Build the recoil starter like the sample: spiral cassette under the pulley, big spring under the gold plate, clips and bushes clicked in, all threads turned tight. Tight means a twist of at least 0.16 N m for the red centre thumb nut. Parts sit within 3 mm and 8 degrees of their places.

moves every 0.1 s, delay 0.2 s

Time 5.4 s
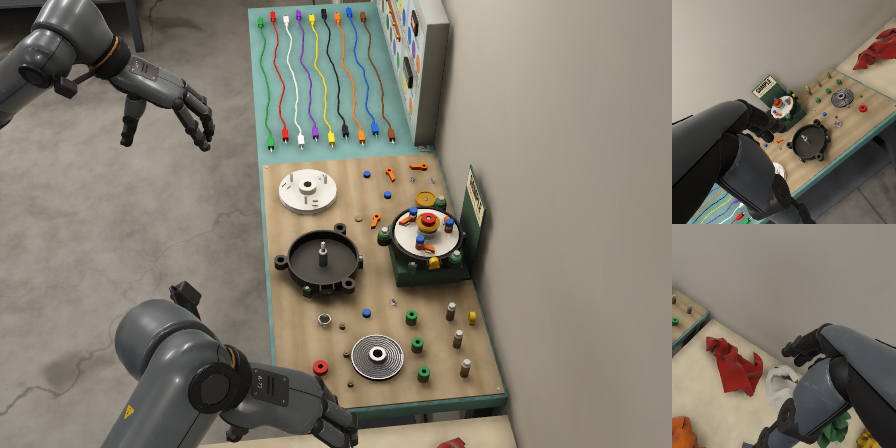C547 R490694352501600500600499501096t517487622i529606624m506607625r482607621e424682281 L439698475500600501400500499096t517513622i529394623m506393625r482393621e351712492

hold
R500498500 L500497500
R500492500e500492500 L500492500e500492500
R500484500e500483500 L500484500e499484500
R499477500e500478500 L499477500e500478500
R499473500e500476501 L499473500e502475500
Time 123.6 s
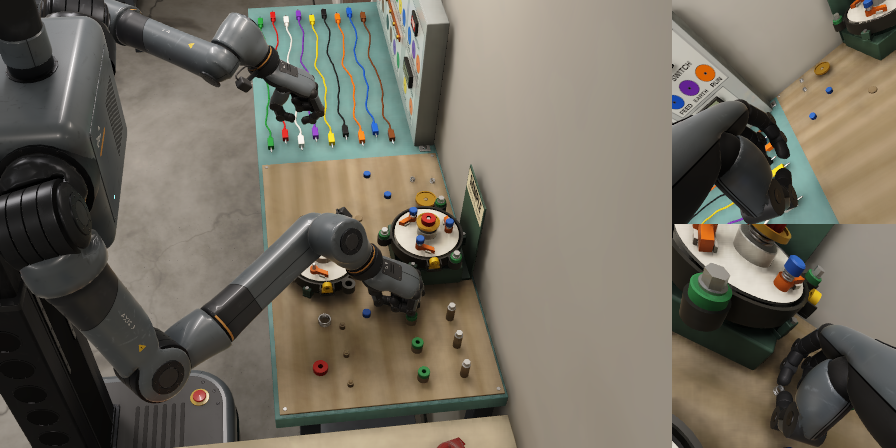C547 R532784462501600500600499493000t517534608i525556609m506544575r487540566e436750408 L486756555500600500401500490002t517467608i525440609m506456575r487460566e379714589

Rt501505499i500496499m500500497r500500497
Rm500500497r500500497
Rt501505498m500500497r500500497
R500500500m500500497r500500497
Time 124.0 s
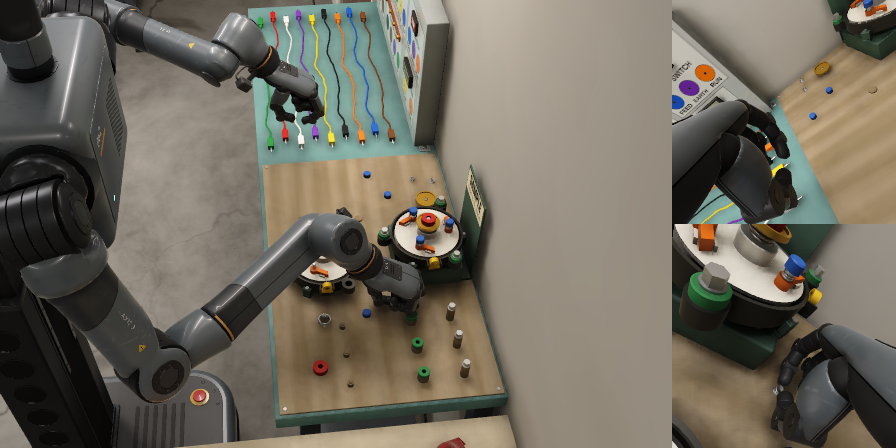C547 R532784462501600500600499493000t517534607i525555609m506544571r487540563e436750408 L486756555500600500401500490002t517467608i525440609m506456575r487460566e379714589

R500495500
R500487500i500496498m500500497r500501497
R499472501
R496461501e509497500
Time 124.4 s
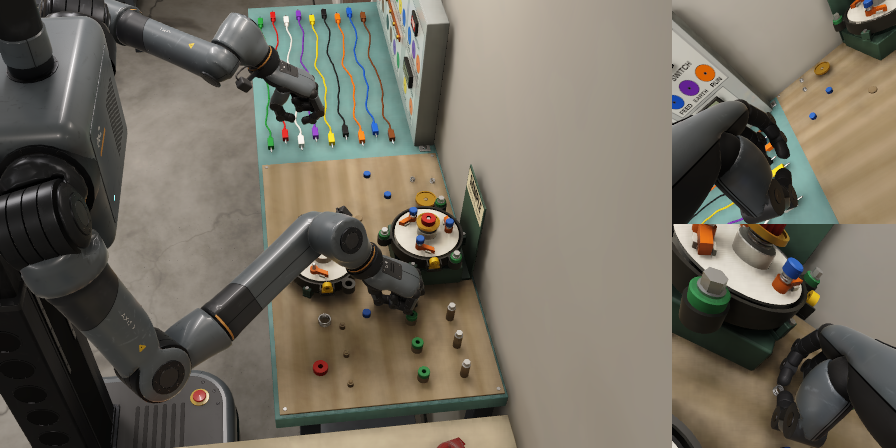C547 R532782462501600500600499493000t517535608i525556609m506544568r487540560e436750408 L486756555500600500401500490002t517467608i525440609m506456575r487460566e379714589

R489454503499499500500m500500497r500501499
R482453506
R470462509500498501500e500500500
R459474513500497501500e492502496
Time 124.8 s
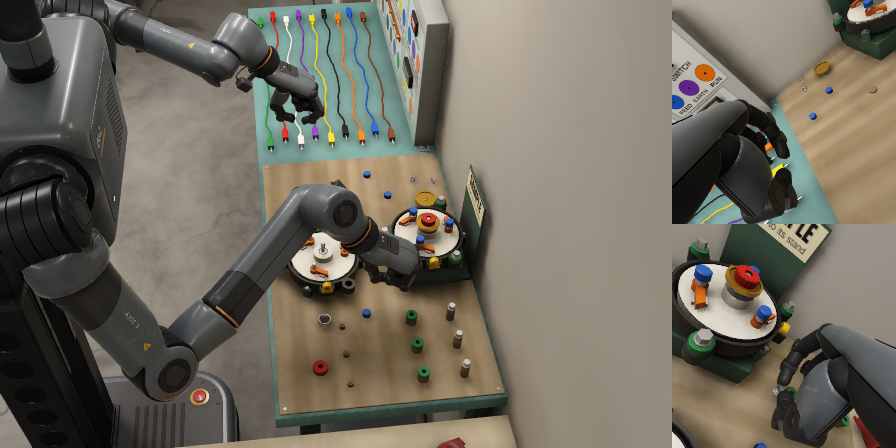C547 R529766463502600500600498494000t517535607i525556609m506544565r487542557e439749409 L486756555500600500401500490002t517467608i525440609m506456575r487460566e379714589

R453492514500497501500e481506495
R452506515500497500500
R454517514500497500500
R460523512500497501500
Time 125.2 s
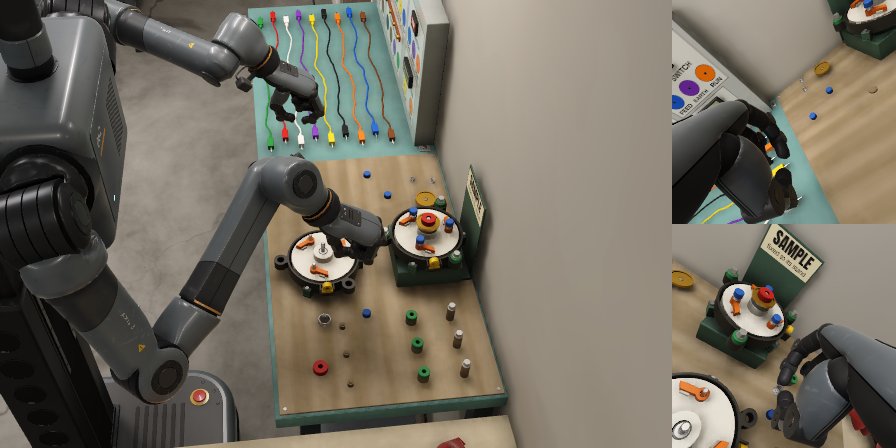C547 R512757468501600500600499498000t517535607i525556609m506544564r487542557e435750408 L486756555500600500401500490002t517467608i525440609m506456575r487460566e379714589

R472524508
R485520505
R494512502500499500500
hold
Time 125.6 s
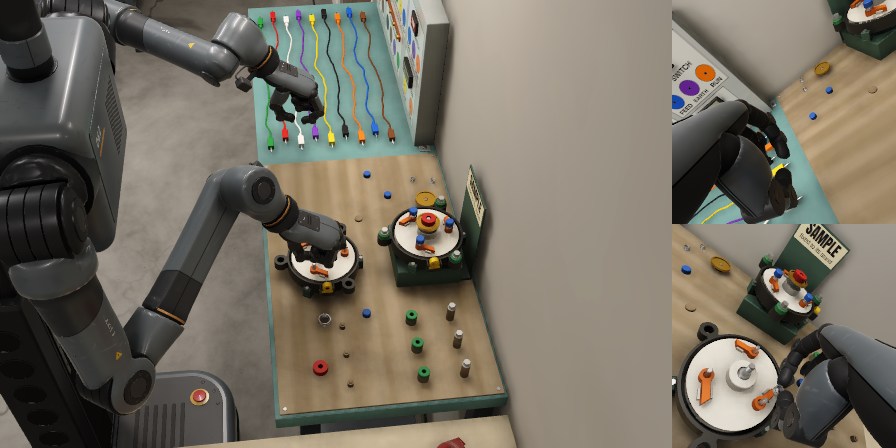C547 R497767472501600500600499501000t517535607i525556609m506544564r487542557e423753405 L486756555500600500401500490002t517467608i525440609m506456575r487460566e379714589

hold
R500500500
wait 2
R501501499
R501504499
R500506499
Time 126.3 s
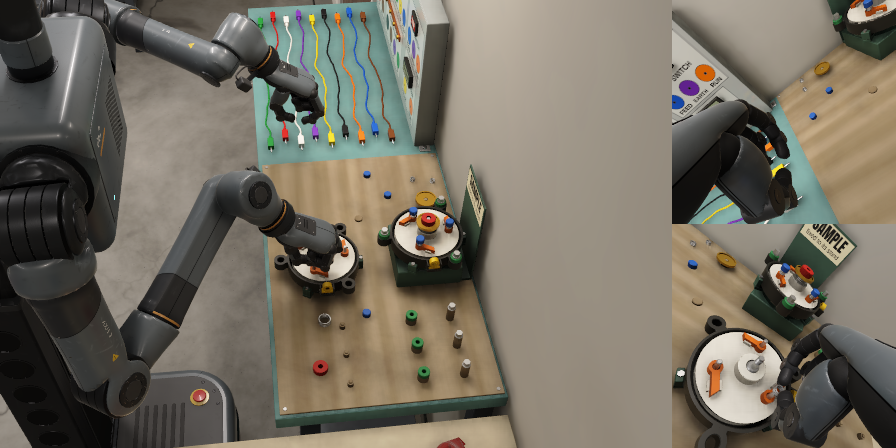C547 R496768473501600500600499502000t517535607i525556609m506544564r487542557e421753404 L486756555500600500401500490002t517467608i525440609m506456575r487460566e379714589

R499504500
hold
R500500500
hold
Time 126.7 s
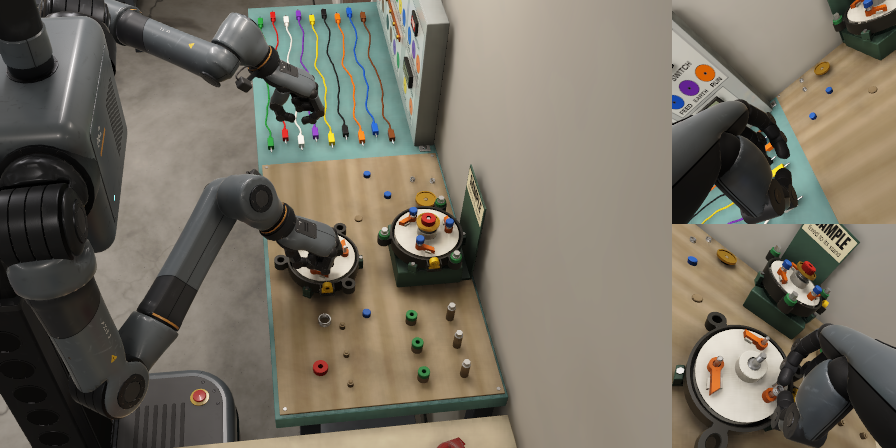C547 R496770473501600500600499502000t517535607i525556609m506544564r487542557e420753403 L486756555500600500401500490002t517467608i525440609m506456575r487460566e379714589

hold
R500504500
R500508500
R500507500
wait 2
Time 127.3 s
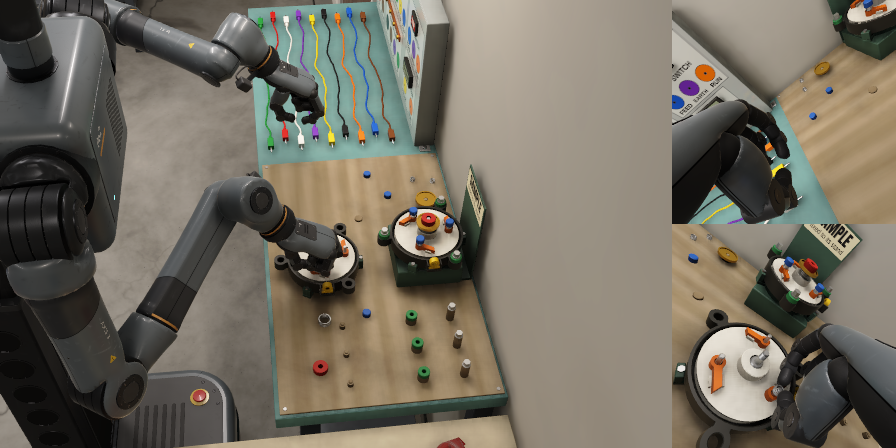C547 R496772473501600500600499502000t517535607i525556609m506544564r487542557e420753403 L486756555500600500401500490002t517467608i525440609m506456575r487460566e379714589

hold
Rt501502499i500497498m500501500
Rt500501500i500499500m500501500
Rt500499500i500501500m500499500
Rt500498500i500502500m500499500
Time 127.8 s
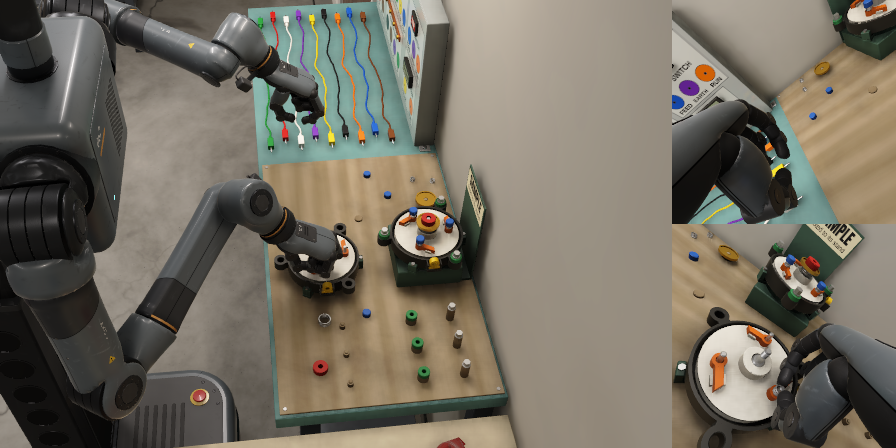C547 R496773473501600500600499502000t517535607i525556609m506544563r487542557e420753403 L486756555500600500401500490002t517467608i525440609m506456575r487460566e379714589

Rt500497500i500503500
Ri500505500m500500505r500499504
Rm500500506r500499505
Ri500502500m500499507r500499505
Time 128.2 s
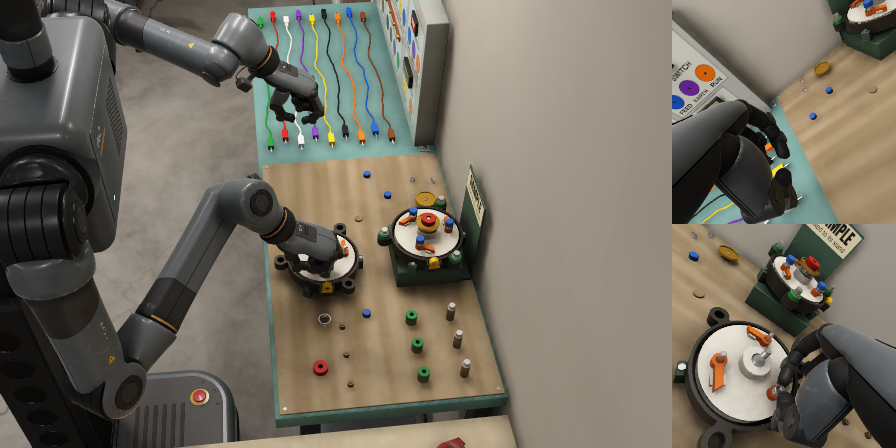C547 R496773473501600500600499502001t517533608i525557609m506544564r487542557e420753403 L486756555500600500401500490002t517467608i525440609m506456575r487460566e379714589

R500497500m500500506r500499505 L504501499500501500500t500504500i500496500
R500491500m500501505r500499504 L513503497500504500500
R501485495r500500503 L525505495500507500500
R502484486r500500502e503498491 L538508493500511500500
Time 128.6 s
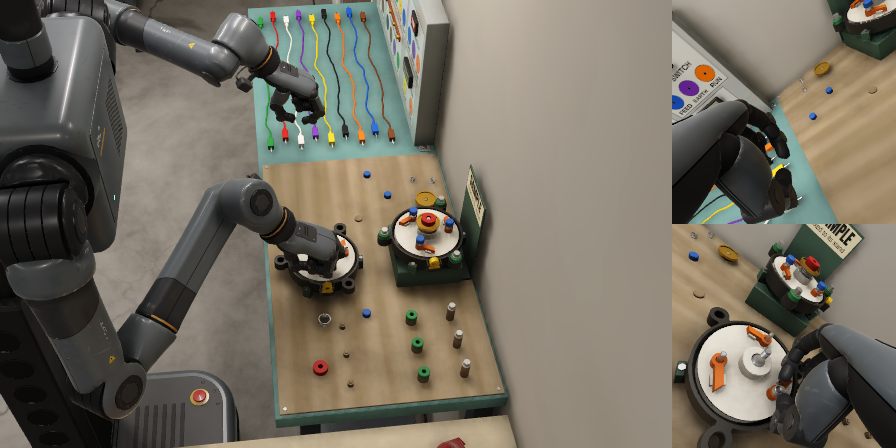C547 R496772473501600500600499502003t517532608i525561609m506543571r487541563e420753403 L487756555500600500400500490003t517468608i525439609m506456575r487460566e379714589

R503485474500499500500m500500501 L546511490500514500500
R504485462500498500500 L550512489500515499500
R504485453500498500500 L551512488500515499500
R504486450500498500500 L551513489500515499500
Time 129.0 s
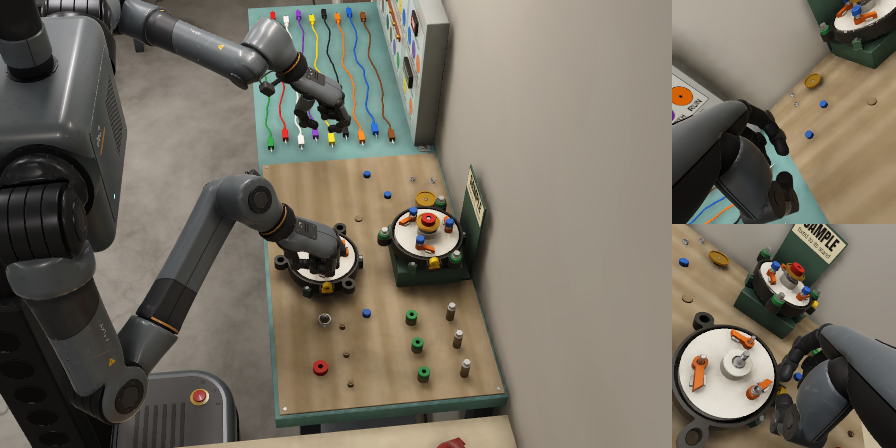C547 R497766467502600500600498503004t517531608i525561609m506544574r487540567e420752399 L501760552499600500400499505008t517471608i525436609m506456575r487460566e395716591

R504488450 L551514489500515499500
R504489449499498501500 L551515490500515499500
R505490449499498501500 L549516490500514499500
R505490449500498500500e482486474 L547517490500514499500
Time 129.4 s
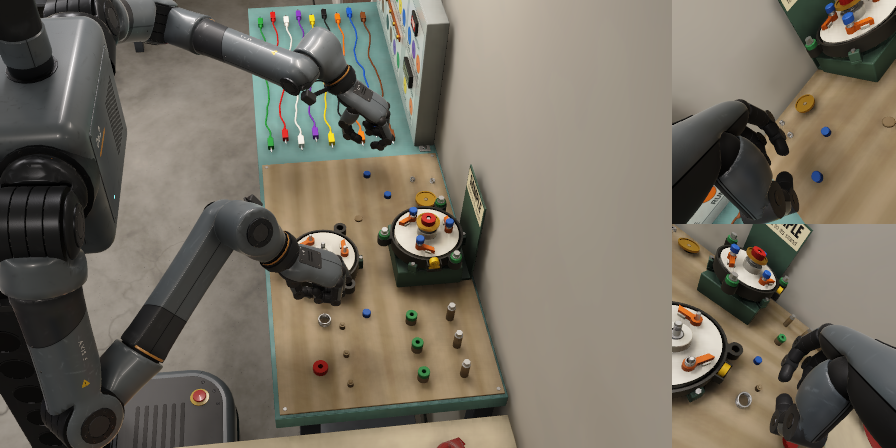C547 R498760446502600501600498505004t517531608i525561609m506544575r487540567e413749387 L523765548500600501404500527008t517471608i525436609m506456575r487460566e417719587

R504492450500498500500 L538518492500511500500
R504494452499498500500 L524517495500507499500
R503497460 L511514497500504499500
R501501471500499500500 L503507499
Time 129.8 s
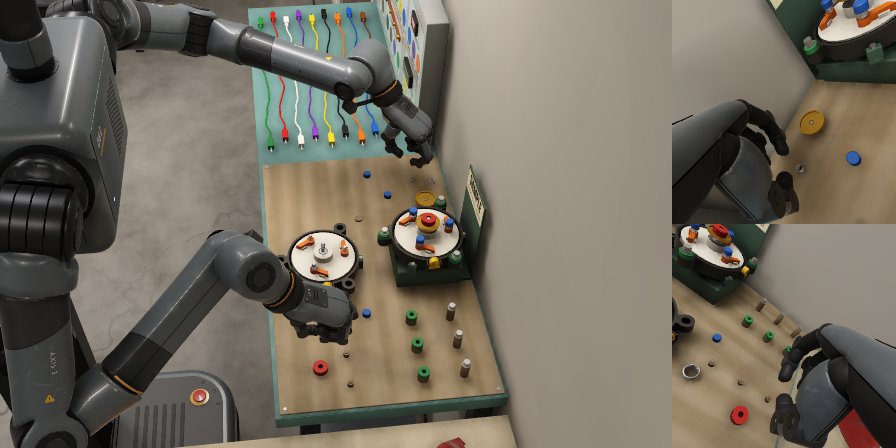C547 R501756424501600500600499509004t517531608i525561609m506544575r487540567e406743377 L543772545500600500411499545008t517471608i525436609m506456575r487460566e436720579

R501503483
R501502492
hold
R500500500
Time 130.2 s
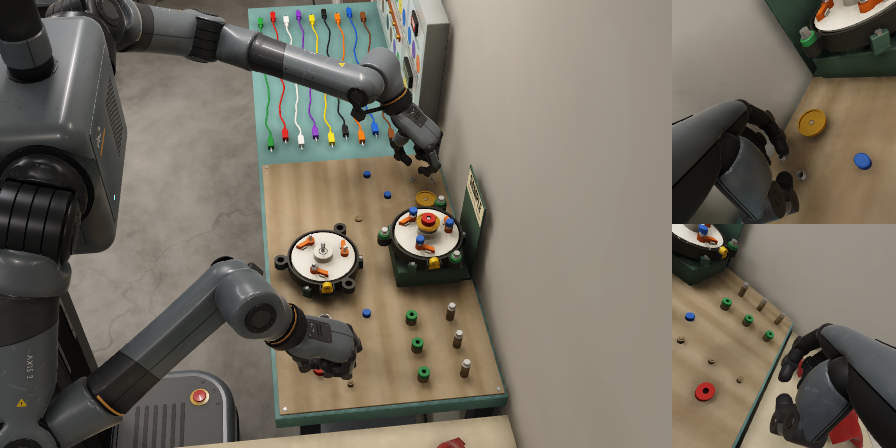C547 R502756411501600500599499511004t517531608i525561609m506544575r487540567e400740373 L546776544500600500412500548008t517471608i525436609m506456575r487460566e439721576

hold
L500505500
L501516500
L501521500
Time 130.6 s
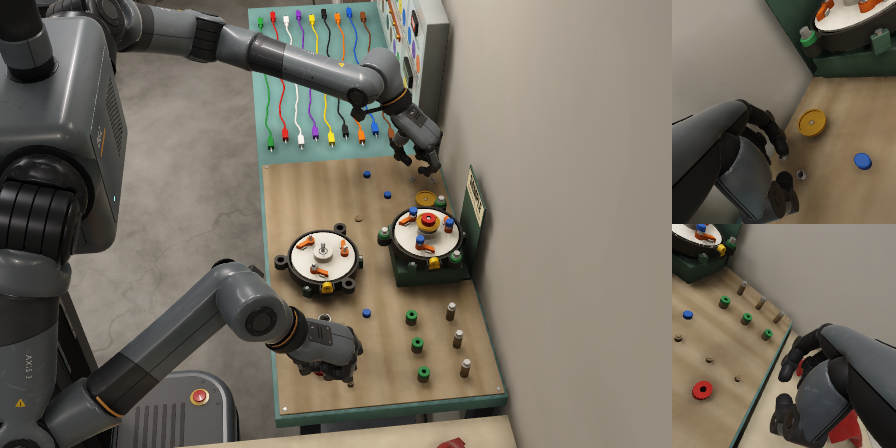C547 R502756411501600500599499511004t517531608i525561609m506544575r487540567e400740373 L546776544500600500412500548008t517471608i525436609m506456575r487460566e439721576

L501517500
L500510499
L499504500
hold
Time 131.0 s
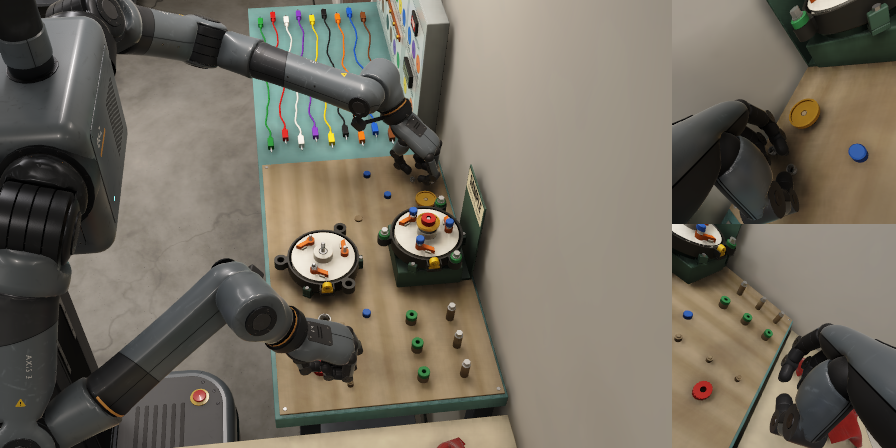C547 R502756411501600500599499511004t517531608i525561609m506544575r487540567e400740373 L546783544500600500412500548008t517471608i525436609m506456575r487460566e439723574

hold
Lt501494500i500505500
hold
Li499505500
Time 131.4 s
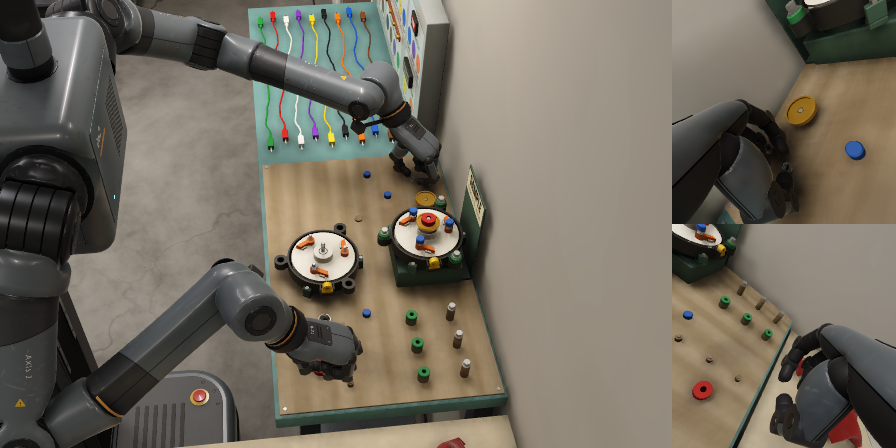C547 R502756411501600500599499511004t517531608i525561609m506544575r487540567e400740373 L546784544500600500412500548008t517471608i525436609m506456575r487460566e439724574

Lt500498500i500506500
Lt500499500i500506500
Lt500501500i500503500
Lt500500499i500501498
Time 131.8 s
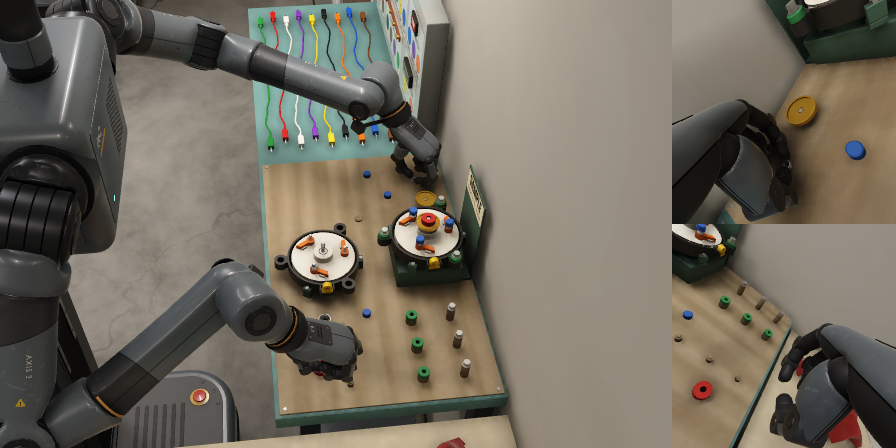C547 R502756411501600500599499511004t517531608i525561609m506544575r487540567e400740373 L546784544500600500412500548000t518465608i525442609m506456575r487460566e439724574

Lt501497498i500502497m500500497r500500497
hold
Lt501495498i500504498m500500497r500500497
Li500505498m500500497r500500497
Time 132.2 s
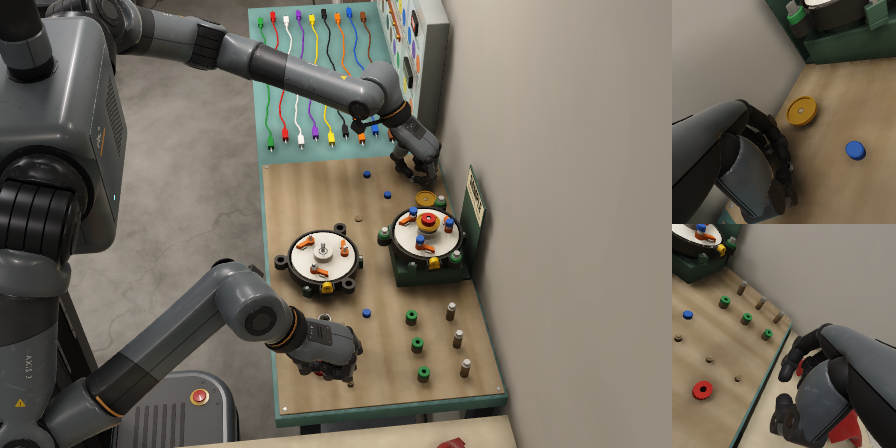C547 R502756411501600500599499511004t517531608i525561609m506544575r487540567e400740373 L546784544500600500412500548000t517466608i525445609m506456575r487460566e439723574

Lm500500497r500500497
Lm500500497r500500497
L500497500m500500497r500500497
L500491500
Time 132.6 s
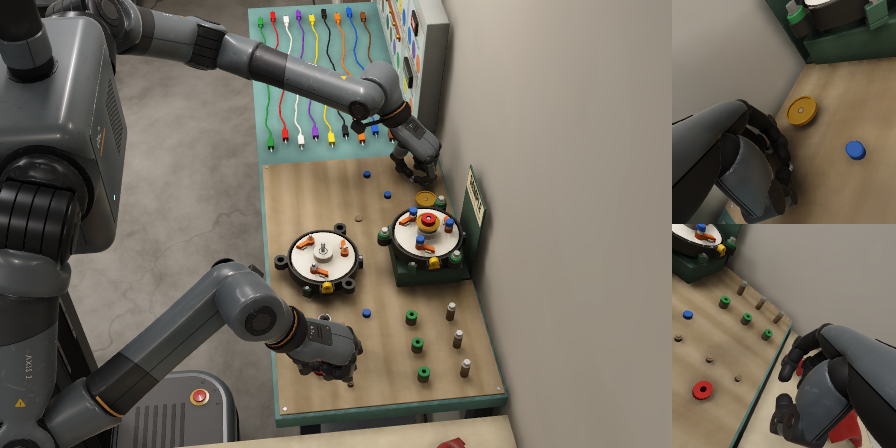C547 R502756411501600500599499511004t517531608i525561609m506544575r487540567e400740373 L546784544500600500412500548000t517466607i525445609m506456570r487459562e439724574

L498482497m500500497r500499497
L494472490
L488468480
L481470471m500499498r500499499
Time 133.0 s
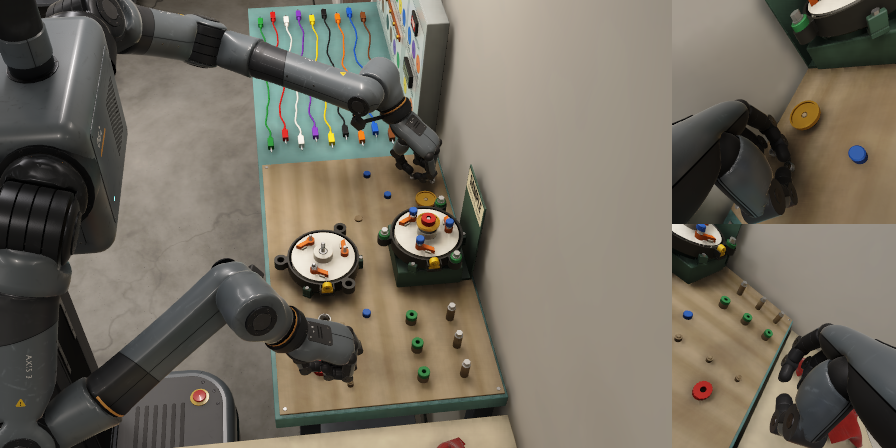C547 R502756411501600500599499511004t517531608i525561609m506544575r487540567e400740373 L546781544500600501412500548000t517466607i525445609m506456567r487459559e439723575

L477476463
L475481460
L475486459
L474489458
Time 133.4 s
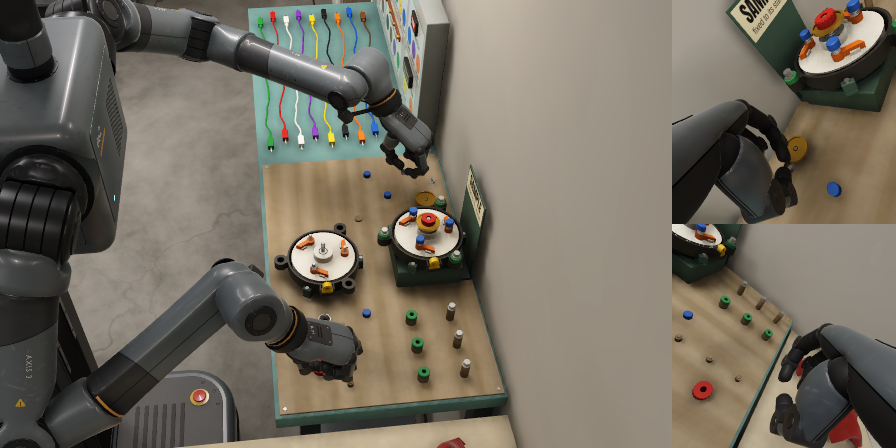C547 R502756411501600500599499511004t517531608i525561609m506544575r487540567e400740373 L538768532501600501412500548000t517466607i525445609m506455564r487458557e435722578

L473491458
L473493457
L473496457
L474499457
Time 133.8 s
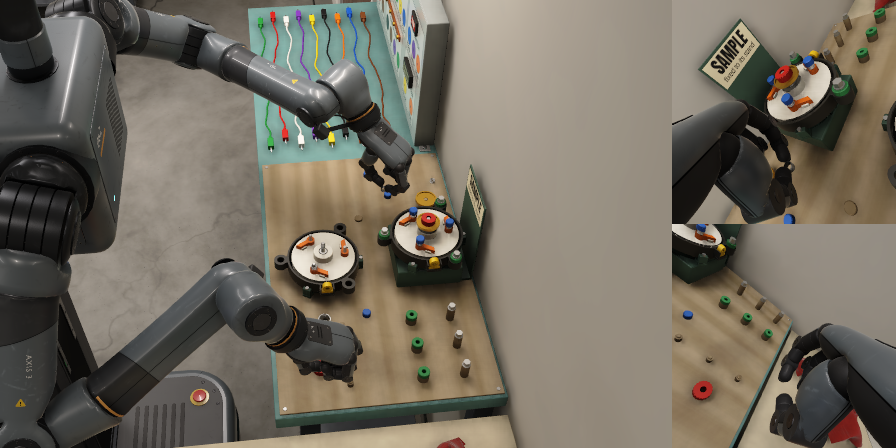C547 R502756411501600500599499511004t517531608i525561609m506544575r487540567e400740373 L527763514501600501412500548000t517466607i525445609m506455564r486458556e433726576

L474504458
L476509462
L481512469
L488515482
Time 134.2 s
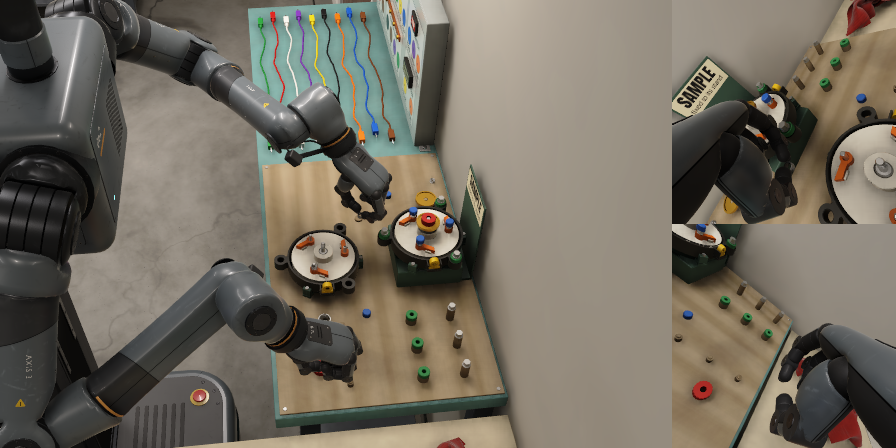C547 R502756411501600500599499511004t517531608i525561609m506544575r487540567e400740373 L517762498500600501412500548000t517466607i525445609m506455564r486458556e433731570

L494514492
L499508498
hold
hold
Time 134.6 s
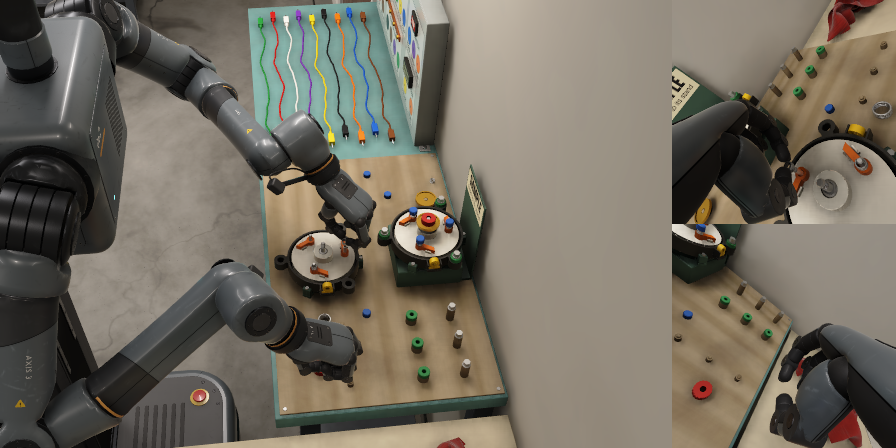C547 R502756410501600500599499511004t517531608i525561609m506544575r487540567e400740373 L510768486500600501412500548000t517466607i525445609m506455564r486458556e432736566

hold
L499500501
L499502501
L500504501
L500506500
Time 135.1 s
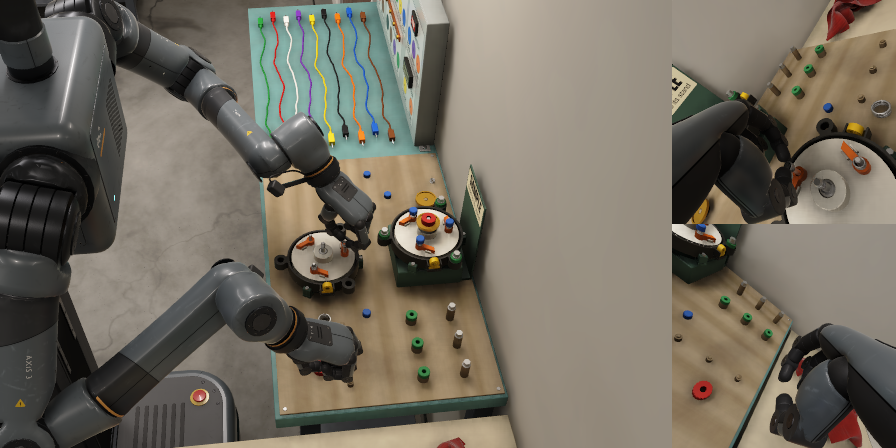C547 R502756411501600500599499511004t517531608i525561609m506544575r487540567e400740373 L510769486500600501412500548000t517466607i525445609m506455564r486458556e431736566

hold
hold
hold
L500505500
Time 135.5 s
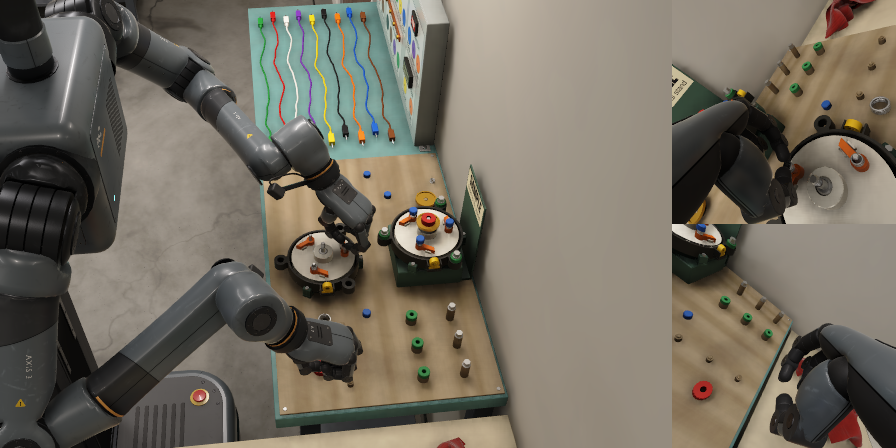C547 R502756411501600500599499511004t517531608i525561609m506544575r487540567e400740373 L510771486500600501412500548000t517466607i525445609m506455564r486458556e431736565

L500509500
L499507500
hold
hold
hold
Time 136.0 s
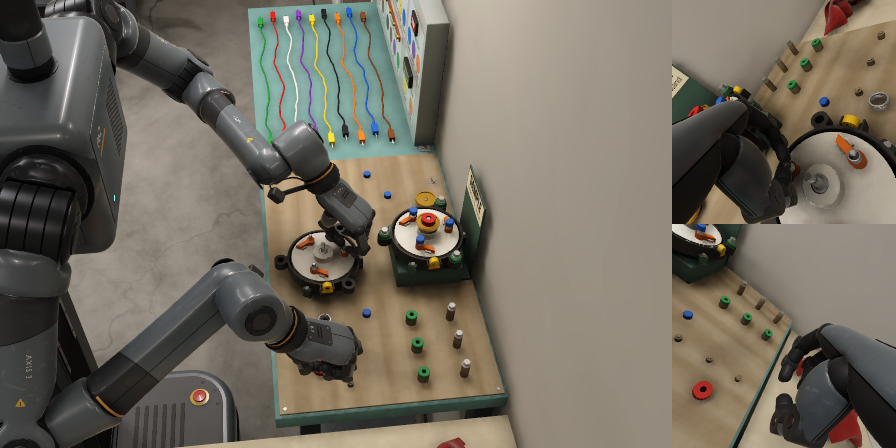C547 R502756411501600500599499511004t517531608i525561609m506544575r487540567e400740373 L510773486500600501412500548000t517466607i525445609m506455564r486458556e430737565

hold
Lt500497499i500502499
Lt500499500i500501500
Lt500501500i500499500
Lt500502500i500498500
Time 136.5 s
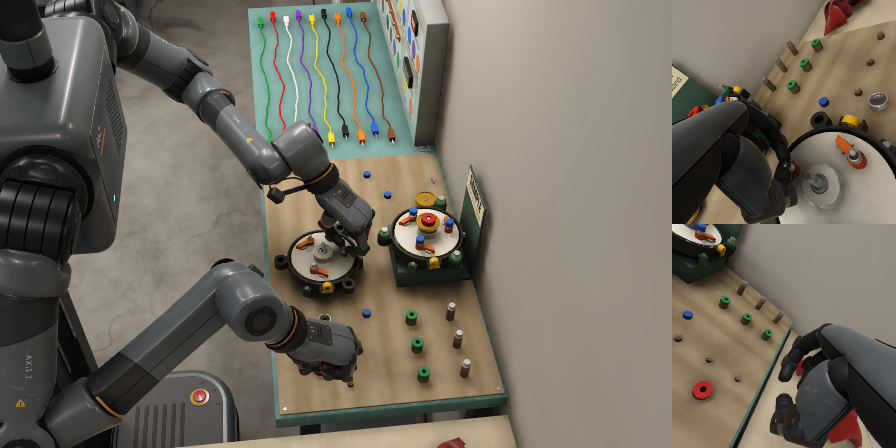C547 R502756411501600500599499511004t517531608i525561609m506544575r487540567e400740373 L510773486500600501412500548000t517466607i525445609m506455564r486458556e430737565

Lt500503500i500497500
Li500495500m500501502r500501502
Lt500501500m500500506r500501505
Lm500502507r500501505
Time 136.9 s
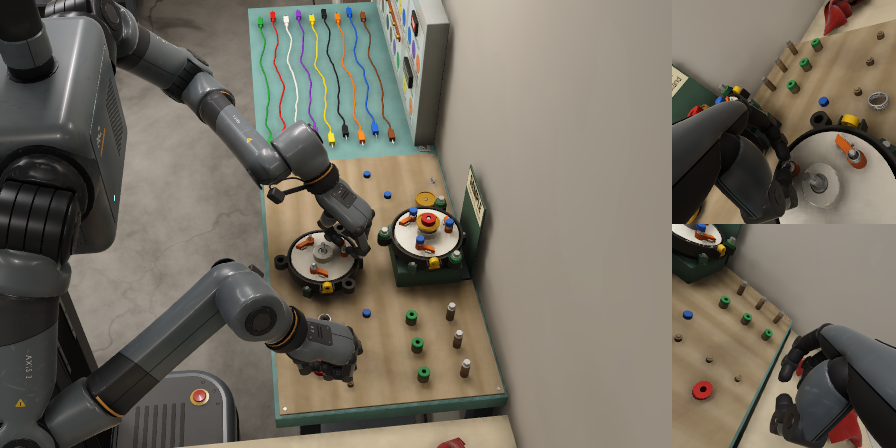C547 R502756411501600500599499511004t517531608i525561609m506544575r487540567e400740373 L510773486500600501412500548002t517468608i525442609m506455564r486458556e430737565

L501496500m500501507r500501506
L501490500m500500505r500501505
L503481504500497500500t500503500i500497500m500499504r500501504
L507472510499491501500
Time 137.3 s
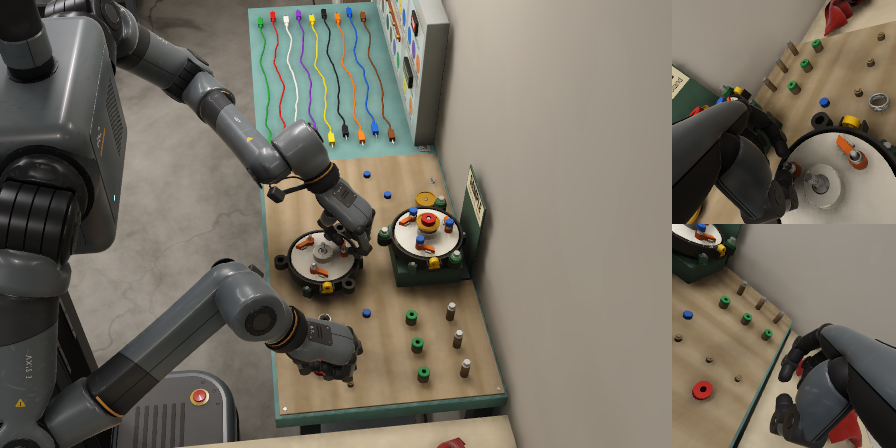C547 R502756411501600500599499511004t517531608i525561609m506544575r487540567e400740373 L510772486500600501412500548004t517469608i525439609m506457572r487459563e430737565

L515472520498483501500t500502500r500500501e507495501
L525479531498473501500r500500501e506497498
L532489540497465502500e505501494
L533498542496463502500
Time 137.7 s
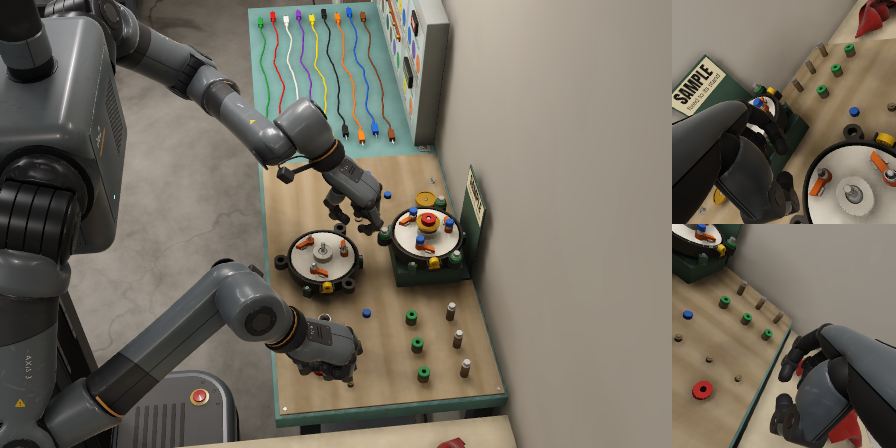C547 R502756411501600500599499511004t517531608i525561609m506544575r487540567e400740373 L515762493499600499405500531008t517471607i525436609m506456575r487460566e432735566

L533504543497462501500
L533508542497462500500
L532511541497463499500
L532513542497463499500
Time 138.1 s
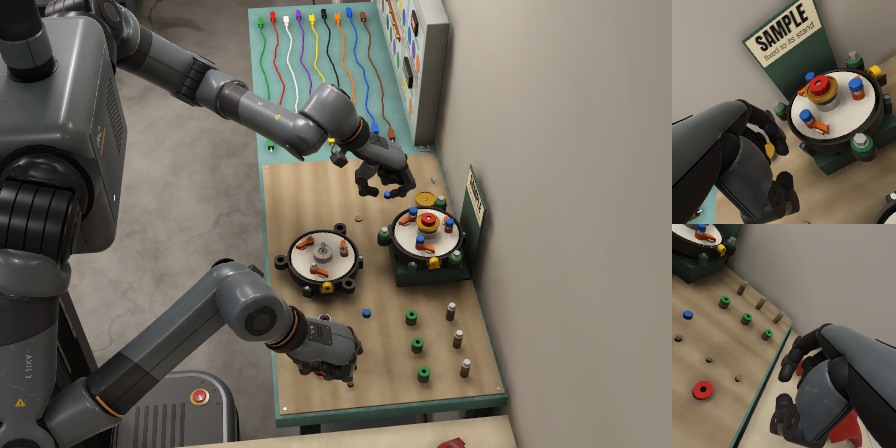C547 R502756411501600500599499511004t517531608i525561609m506544575r487540567e400740373 L529761510499600492403498477008t517471607i525436609m506456575r487460567e435736562

L531515541498464498500e516498484
L531517540498464498500e519495484
L530518538498466498500
L527520535498468497500
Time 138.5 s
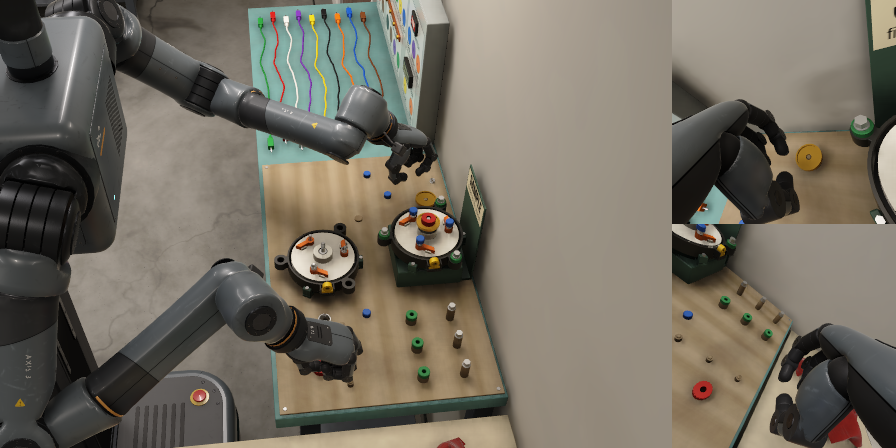C547 R502756411501600500599499511004t517531608i525561609m506544575r487540567e400740373 L542766528506599489429497430008t517471608i525436609m506456575r487460567e440737555

L521520528499474497500
L513517517500484498500
L507512508500493499500
hold
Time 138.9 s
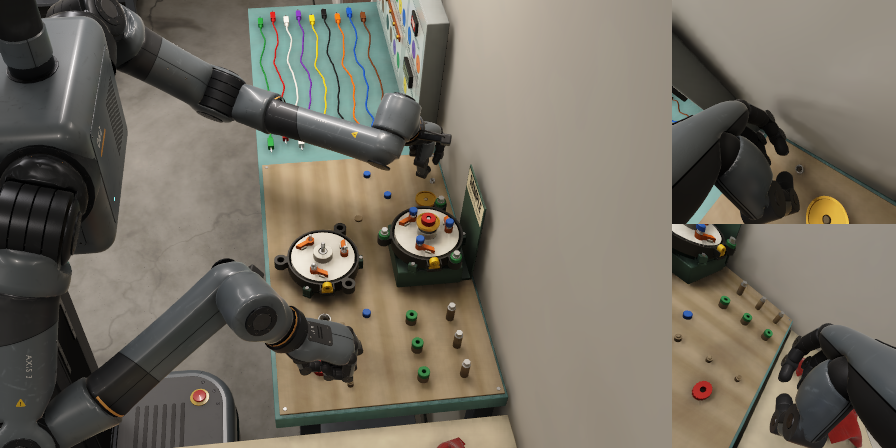C547 R502756411501600500599499511004t517531608i525561609m506544575r487540567e400740373 L553774542514599490464495407008t517471608i525436609m506456575r487460567e449734547

hold
L500500500501500500500
hold
hold
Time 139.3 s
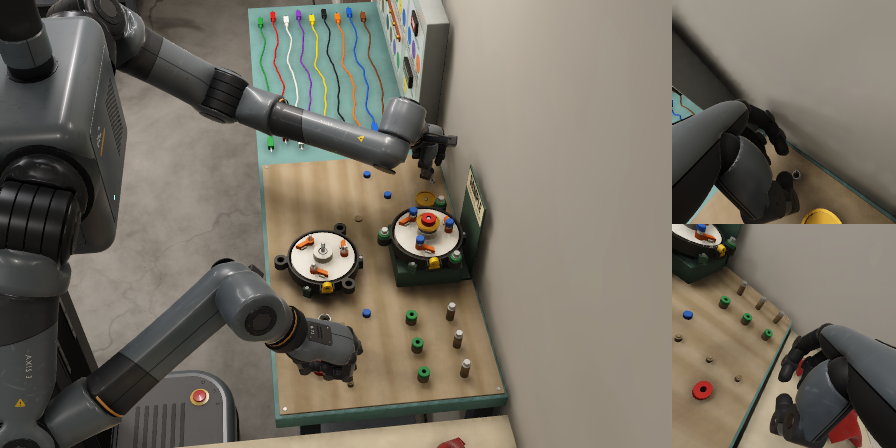C547 R502756411501600500599499511004t517531608i525561609m506544575r487540567e400740373 L554776543515598490468495406008t517471608i525436609m506456575r487460567e450733545

L500511501
L501521501
L500520501
L501512500
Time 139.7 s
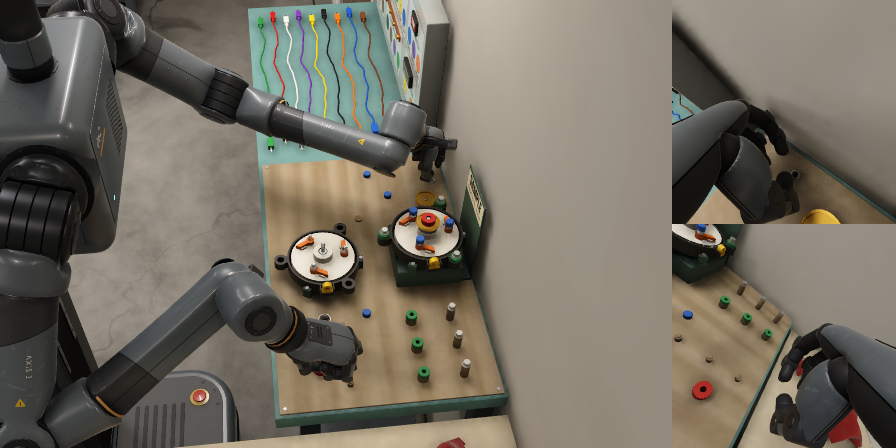C547 R502756411501600500599499511004t517531608i525561609m506544575r487540567e400740373 L554780543514599491468496405008t517471608i525436609m506456575r487460567e451733545

L500506500
hold
hold
Lt500497500i500503500
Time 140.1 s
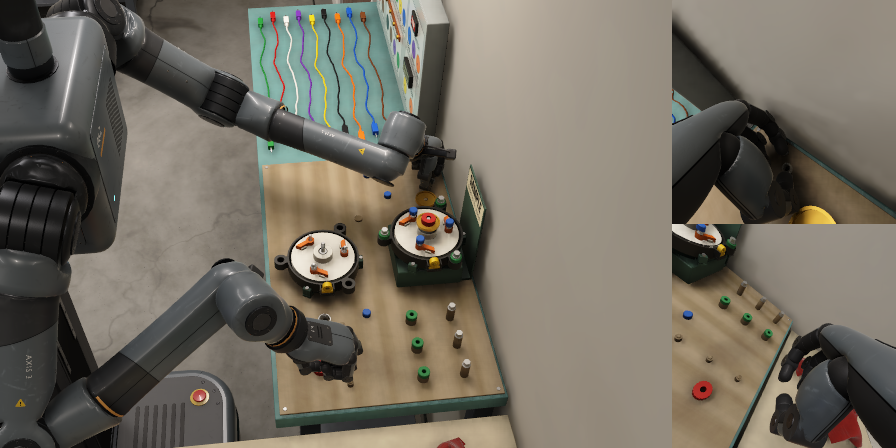C547 R502756411501600500599499511004t517531608i525561609m506544575r487540567e400740373 L555784543515598491468496405008t517471608i525436609m506456575r487460567e450734543

Lt500495500i499505500
hold
Li499505500
Lt500498500i499505500
Li499505500
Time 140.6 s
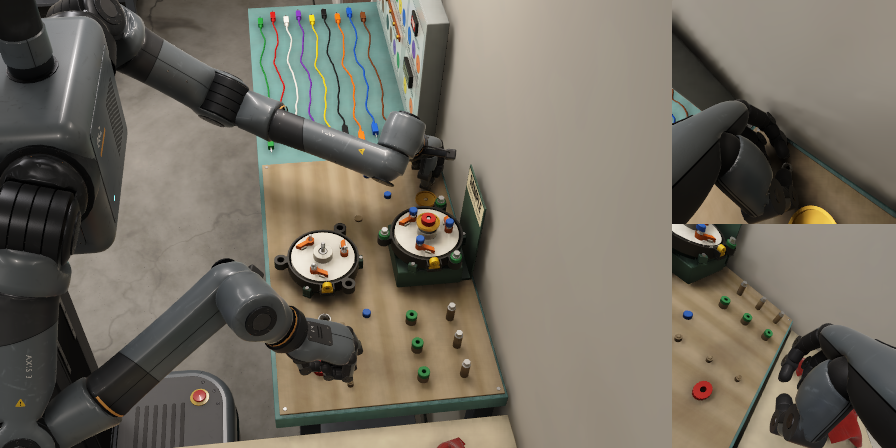C547 R502756411501600500599499511004t517531608i525561609m506544575r487540567e400740373 L555784543515599491468496405002t517467607i525440609m506456575r487460567e450734543

Lt500497500i499505500
Lt500500499i500501499
Lt501497498i500503497m500500498r500499498
Lm500500497r500500497
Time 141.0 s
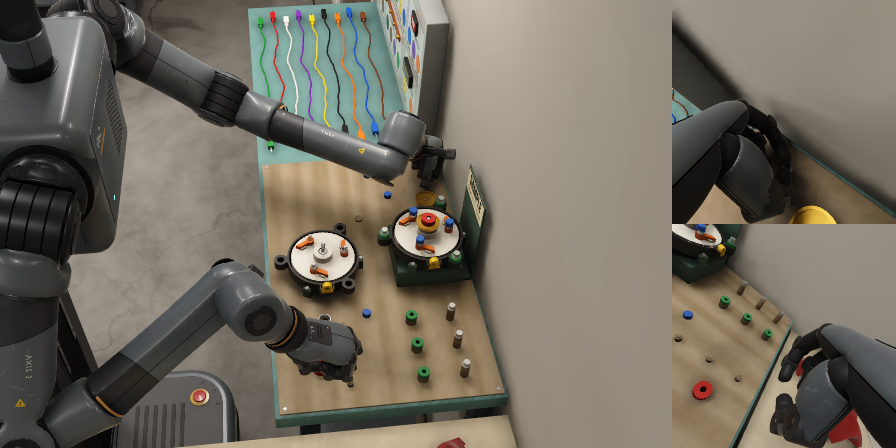C547 R502756411501600500599499511004t517531608i525561609m506544575r487540567e400740373 L555784543515598491468496405000t517466608i525445610m506456575r487460567e450734543

Lt501494498i499505498
Lm500500497r500500497
Lm500500497r500500497
Lm500500497r500500497
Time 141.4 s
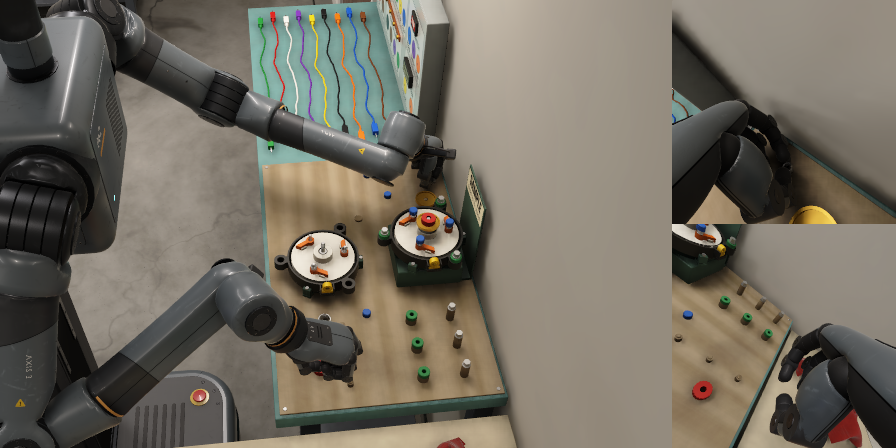C547 R502756411501600500599499511004t517531608i525561609m506544575r487540567e400740373 L555784544515599491468496405000t517466607i525445609m506456572r487460564e450734543

L500501500
L500500500m500500497r500500497
L500494500
L499488499
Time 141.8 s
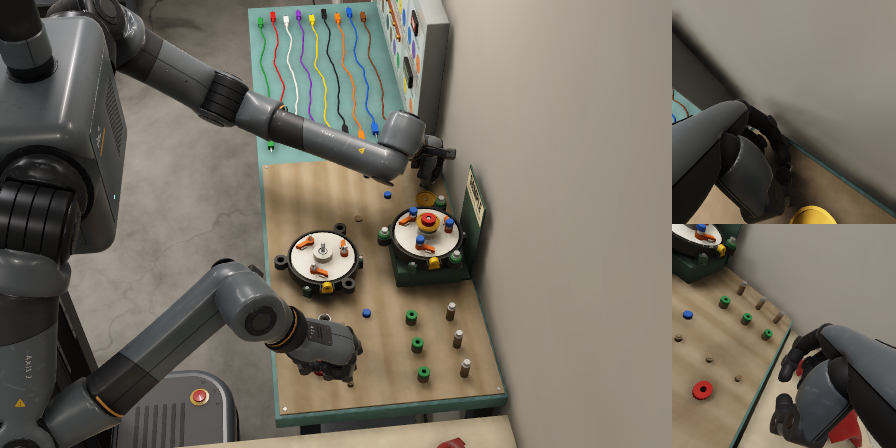C547 R502756411501600500599499511004t517531608i525561609m506544575r487540567e400740373 L555784543515598491468496405000t517466608i525445609m506456569r487460561e450734543

L491484493500504500500m500500497r500499498
L481484485500508500500e483509514
L470485476500513500500
L462486470500517500500m500499498r500499499
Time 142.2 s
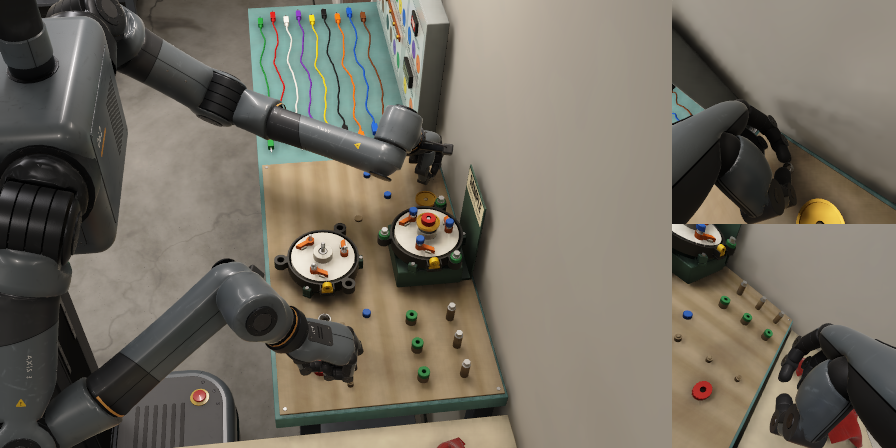C547 R502756411501600500599499511004t517531608i525561609m506544575r487540567e400740373 L553780542514599491466496406000t516466608i525445610m506456566r487460558e449734545

L458487466499519500500
L458488466499519500500
L457490465500520501500e471509514
L457491465500520501500e474506514
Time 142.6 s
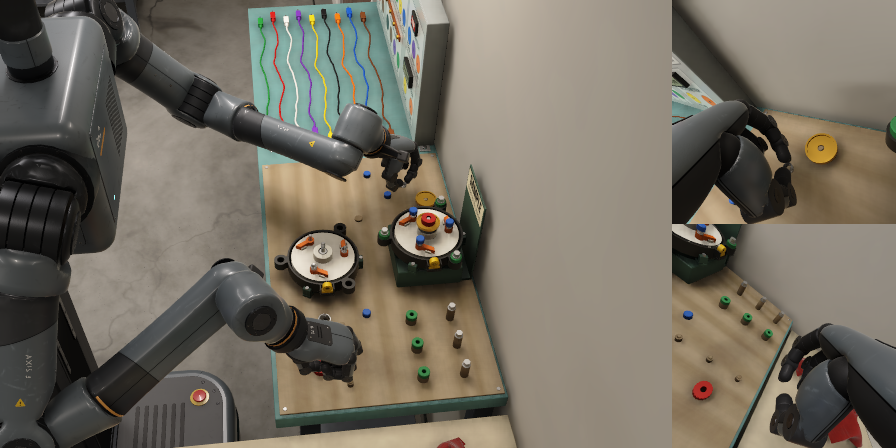C547 R502756411501600500599499511004t517531608i525561609m506544575r487540567e400740373 L538774530512598488445496417000t516466608i525445610m506455563r487458557e436741551

L458491465500520501500e475505511
L458492465500520500500e477504509
L457493465500520500500e479503509
L457494466500519501500e481502508
